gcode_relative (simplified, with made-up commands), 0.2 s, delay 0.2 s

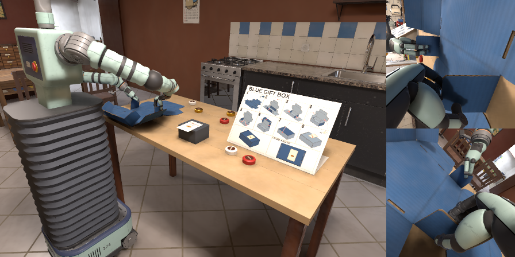R 498 -132 52, 1 10 -99, 5 99 10, 21, tips 13 22 105, 18 56 106, 4 57 105. L 504 101 55, 61 4 -79, 2 100 7, 10, tips 15 -22 90, 15 -54 92, 5 -36 56. Base. Camera -392 -1217 545, 68 61 -41, 67 -74 1

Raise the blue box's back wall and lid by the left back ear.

T1 G91 G1 X-0.2 Y-0.3 Z0.1 A0.0 B0.0 C0.0 S69.9
T1 M100 (thumb) 0.0 -6.2 -0.4
T1 M100 (index) 0.1 6.2 -0.4
T1 M100 (middle) 0.0 6.5 0.1
T2 G91 G1 X0.0 Y0.0 Z0.0 A0.0 B0.0 C0.0 S9.5
T2 M100 (middle) 0.0 -0.8 4.1
